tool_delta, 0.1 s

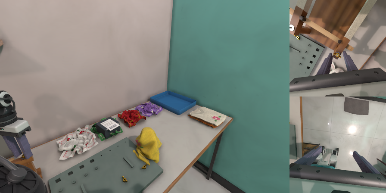R 356 197 27, 0 100 0, 66 0 -75, 128. L -523 461 424, 0 100 0, -99 0 16, 44. Base. Head 49 24. Camera 612, 0 41 91, 100 0 0

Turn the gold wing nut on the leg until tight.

R500500500 L500499500500500499500
